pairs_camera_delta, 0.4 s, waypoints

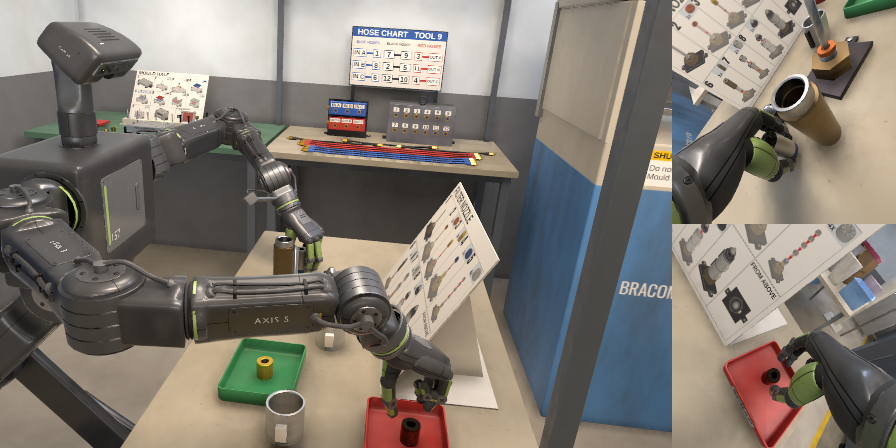R 106 258 771, -6 93 35, 90 -10 42, 39, tips 15 20 125, 24 74 125, 7 73 125, -10 40 65, -21 40 59. L -83 102 1287, -6 94 35, -81 -25 53, 22, tips 15 -27 124, 24 -65 126, 6 -63 125, -10 -43 56, -22 -42 51. Base. Camera 572, 6 -94 -35

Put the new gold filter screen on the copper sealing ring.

R: position x=-72 y=-34 z=+36 rotation rx=+0.0 ry=+0.4 rz=+0.2 grip=+1 thumb thumb_x=+0 thumb_y=+0 thumb_z=+0 index index_x=+0 index_y=+1 index_z=+0 middle middle_x=+0 middle_y=+0 middle_z=+0 ring ring_x=+0 ring_y=+0 ring_z=+0 little little_x=+0 little_y=-1 little_z=+1 | L: position x=+0 y=-1 z=+1 rotation rx=+0.0 ry=+0.8 rz=+0.2 grip=-14 thumb thumb_x=+2 thumb_y=-14 thumb_z=-4 index index_x=-2 index_y=+10 index_z=-3 middle middle_x=+0 middle_y=+6 middle_z=-2 ring ring_x=+0 ring_y=+0 ring_z=+0 little little_x=+0 little_y=+0 little_z=+0 | base forward=-1 left=+0 turn_left=+0.0
